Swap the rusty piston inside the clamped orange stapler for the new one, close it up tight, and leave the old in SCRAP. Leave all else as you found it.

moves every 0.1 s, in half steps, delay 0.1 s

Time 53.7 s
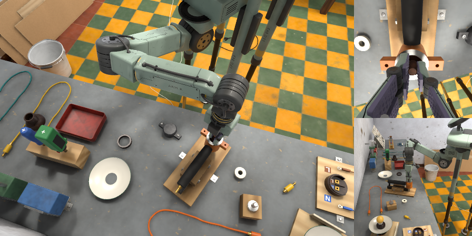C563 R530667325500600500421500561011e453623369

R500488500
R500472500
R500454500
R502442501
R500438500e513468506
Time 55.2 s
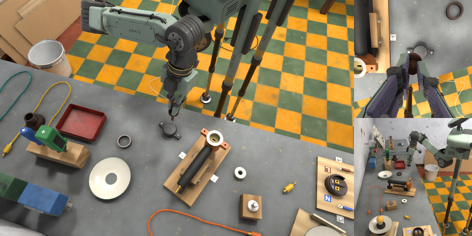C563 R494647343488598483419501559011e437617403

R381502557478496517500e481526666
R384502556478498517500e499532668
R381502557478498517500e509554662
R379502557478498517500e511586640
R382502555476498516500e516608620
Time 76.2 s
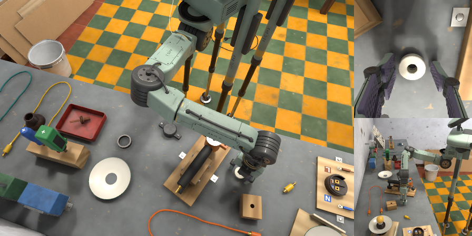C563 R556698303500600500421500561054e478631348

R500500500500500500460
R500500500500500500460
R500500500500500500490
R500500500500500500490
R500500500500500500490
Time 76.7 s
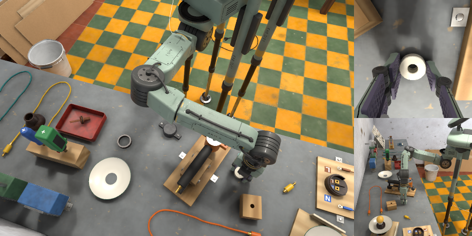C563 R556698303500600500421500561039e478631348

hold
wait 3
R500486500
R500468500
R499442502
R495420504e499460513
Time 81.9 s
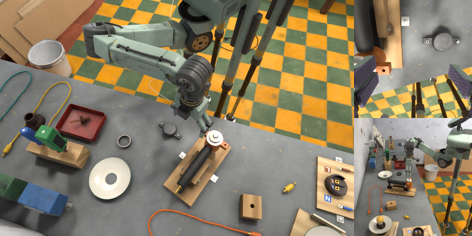C563 R507666337501600499421501561109e437627391

R437562530e468538567
R456568522
R473566514
R487550506
R496530502
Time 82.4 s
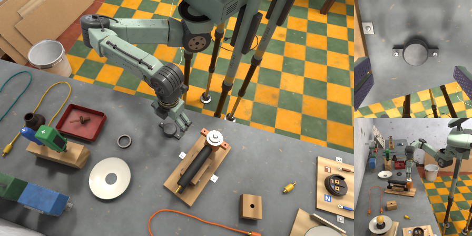C563 R493682344501600500421501561116e430636408

R499514502499500502500
hold
hold
hold
hold
R500510500
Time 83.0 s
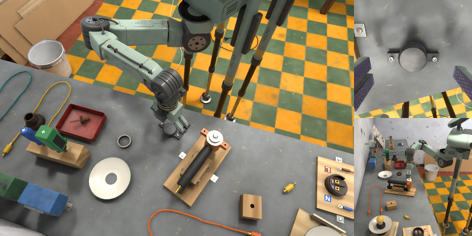C563 R492686345500600499421501561116e429638409

R500522500
R500538500
R501546498502500501500
R502546501
R500542500
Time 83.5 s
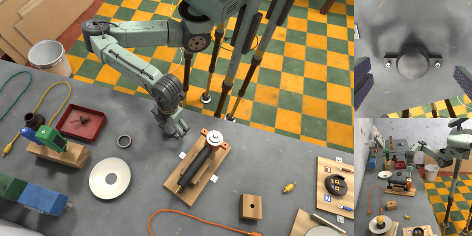C563 R492694345500600500421500561116e429642408

R500532500
R500522500e498506503
R500512500e498500503
Re499500502
hold
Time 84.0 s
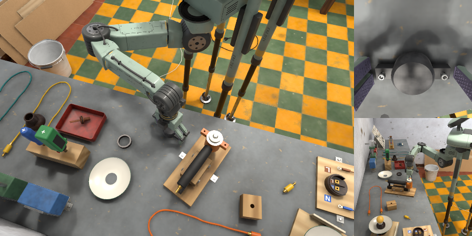C563 R492702345500600500421500561116e428645408

R500498500500500500460
R500498500500500500460
R500500500500500500460
R500500500500500500460
R500500500500500500460
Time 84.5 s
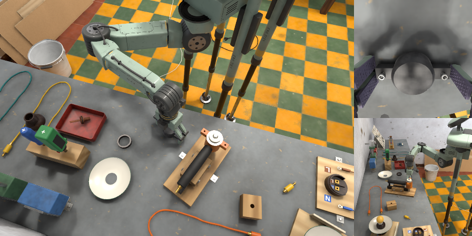C563 R492701345500600500421500561102e428645408

R500500500500500500490
R500500500500500500490
R500500500500500500490
hold
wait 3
R500486500
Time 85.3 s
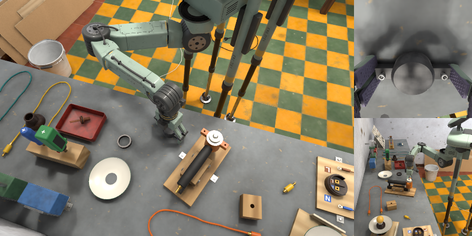C563 R492701345500600500421500561102e428645408

R500470500
R503444499
R507422497
R516408493e513448482
R527402486e517440473
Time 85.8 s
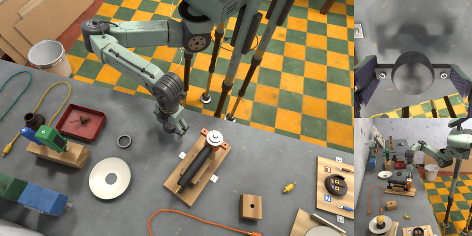C563 R493687344500600500421500561102e429640408

R541408478e525442455
R555416470e535442439
R570436465e543446430
R582448458
R589462454
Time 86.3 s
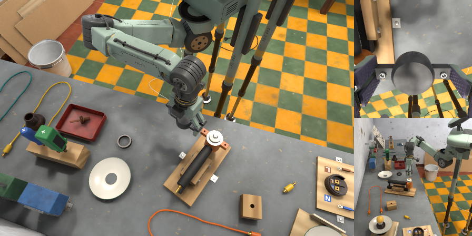C563 R508666337499600501421499561102e437624394

R590472452
R584484458
R571494464
R544508478e530492469
R521516489
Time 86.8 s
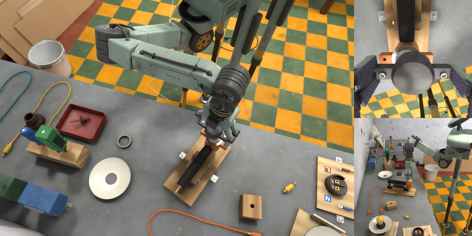C563 R529660326499600501421499561102e453616373

R507514497
hold
hold
hold
hold
R498506499
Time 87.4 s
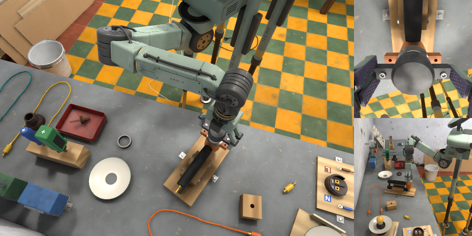C563 R531663325500600500421500561102e455616372

R498514499
R498518499
R500518500
R502514501
R502510501
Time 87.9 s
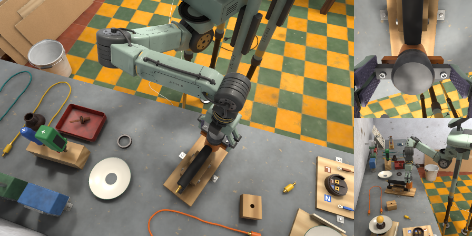C563 R530667325500600500421499561102e454617371

R500504500
hold
hold
R500502500
R499506502
hold
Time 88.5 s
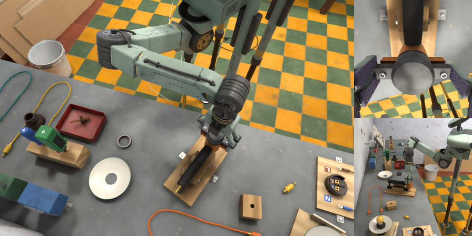C563 R530668325500600500421500561102e454618371

R498502499
R500502500
R500502500
R500502500
hold
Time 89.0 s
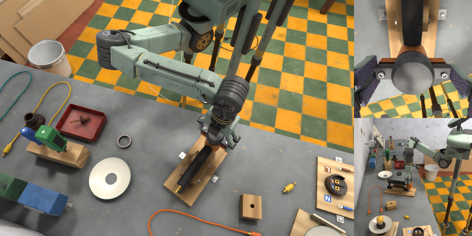C563 R530669325500600500421500561102e454619371

R500504500
R500504500499500497500
R500506500
R500508500
hold
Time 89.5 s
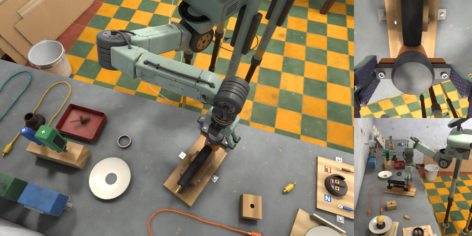C563 R530670325500600501421499561102e454619371

hold
hold
R500502500500500500515
hold
hold
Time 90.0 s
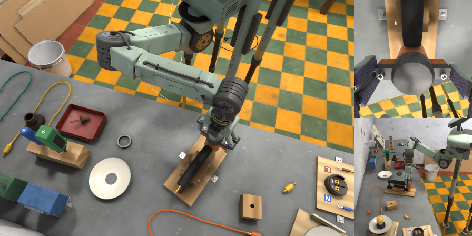C563 R530670325500600500421500561108e453620371

hold
hold
hold
R500492500
R500482500
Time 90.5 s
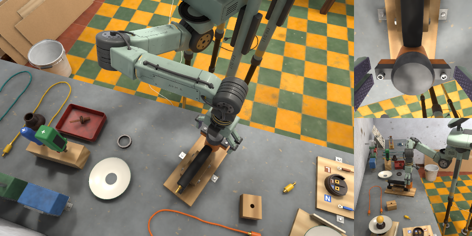C563 R530670325500600500421500561117e453619371

R500472500
R497468501500500500460
R482466503500500500460e494482517
R460468508499498502460
R422476513496496502460
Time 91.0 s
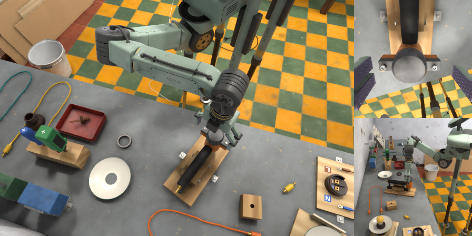C563 R528662325500600500421500561110e453617373

R390490520493494503460
R369496523490492508460
R366498524487490511465e438528603
R366500524487488511500e443532608
R364502523485486510500e455522620
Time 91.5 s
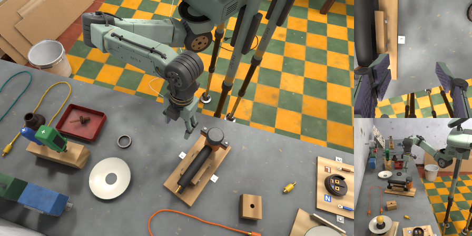C563 R497660331495599491416501555066e438622394

R366500524484486511500e467514627
R366498524484486511500e474528620
R366498524485486510500e478548609
R367502522483488508500e486556599
R367500522483488508500e492560594
